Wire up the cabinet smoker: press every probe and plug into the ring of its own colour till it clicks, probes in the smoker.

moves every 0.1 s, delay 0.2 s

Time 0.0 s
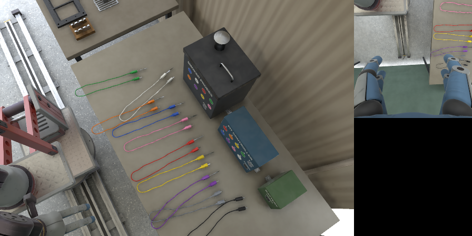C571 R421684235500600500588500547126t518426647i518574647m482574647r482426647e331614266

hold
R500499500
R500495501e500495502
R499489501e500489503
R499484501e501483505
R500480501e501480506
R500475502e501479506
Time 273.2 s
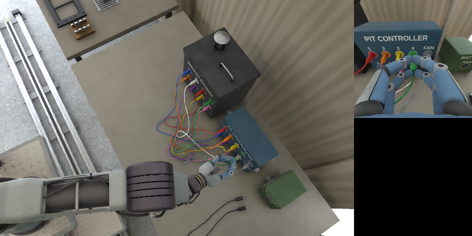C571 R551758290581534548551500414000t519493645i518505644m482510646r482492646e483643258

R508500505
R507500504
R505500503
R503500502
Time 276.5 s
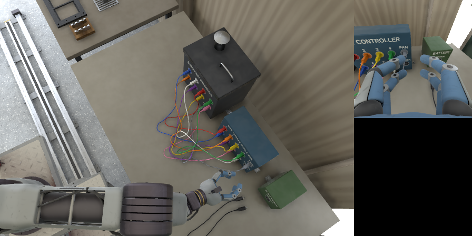C571 R554755265587534535537500407030t519477646i518523646m482523646r482478647e482640244

R515519458500510500500
R514529465500508500500
R512537477500506500500
R509540488500504500500
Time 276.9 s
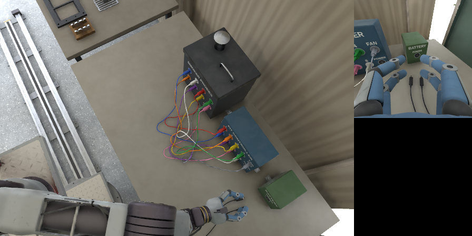C571 R560763247591534522524500403030t519477646i518523646m482523646r482478647e483649235

R506536497
R504527499
R502515501
hold
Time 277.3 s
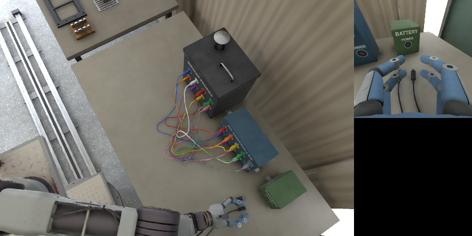C571 R563778243592534519520500402030t519477646i518523646m482523646r482478647e485664234

hold
hold
R499505500t500501500i500499500m500499500r500502500
R498510499499501500500t500504500i500496500m500496500r500505500
R498511499r500505500
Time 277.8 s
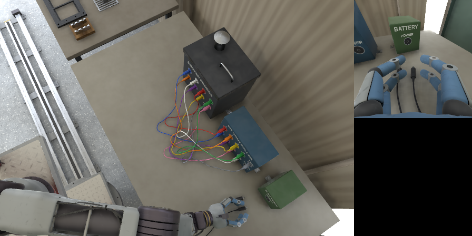C571 R563779244592534519520500402030t519477646i518523646m482523646r482478647e485666234

R499510500500500500500t500504500i500496500m500496500r500505500
R500509500t500504500i500496500m500496500
R500508500t500502500i500496499m500496499r500504499
Rt500505498i500491497m500491497r500510496
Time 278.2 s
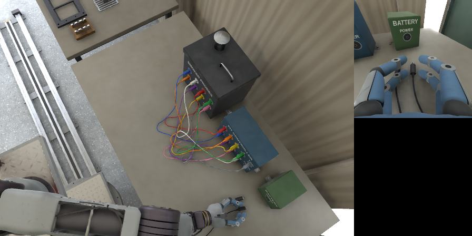C571 R563784243592534518520500402021t519482646i518519646m482519646r482483647e485670234

Rt500501500i500499500m500499500r500499500
Rt500501500i500498500m500498500r500503499
R500500500t500504500i500495499m500495499r500505499
Rt500508497i500490496m500490496r500511496
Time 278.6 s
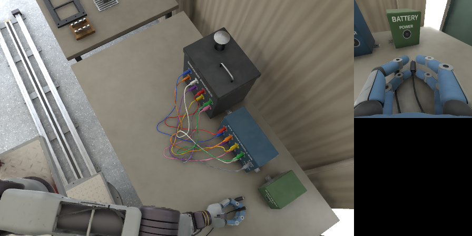C571 R563785243592534519520500402012t519485645i518514645m482514645r482488645e485671234

Ri500490496m500490496r500511496
Rt500506498i500492497m500491497r500509497
Rt500503500i500496499
Rt500500501i500501501m500495499r500505499
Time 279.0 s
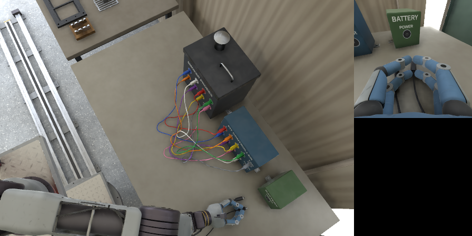C571 R563785243592534519520500402000t519492643i518506642m482511644r482491644e485671234

Rt500496502i500505503m500499500r500501500
Rt500501500i500499500m500493498r500507498
Rt500505498i500493498m500489496r500511496
Ri500492497
Rt500505498r500512495
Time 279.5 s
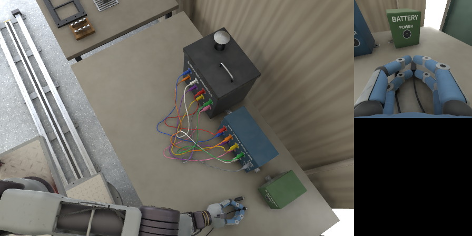C571 R563785243592534519520500402000t519492644i518506644m482510645r482492645e485671234

Ri500494498m500488496
hold
Rm500488495
Rt500505498
Ri500493497m500488495
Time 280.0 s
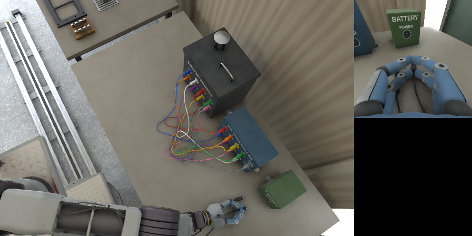C571 R563785243592534518520500402000t519493644i518505644m482510646r482492646e485671234

Rr500513495
hold
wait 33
R499489500
R498476500500499500500
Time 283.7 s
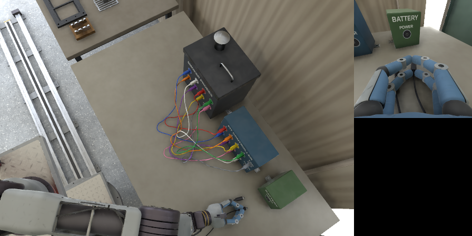C571 R563785243592534519520500402000t519493644i518505644m482510646r482492646e485671234

R501464499500493500500
R505460499500487500500
R512463499500483500500
R520473501500482500500
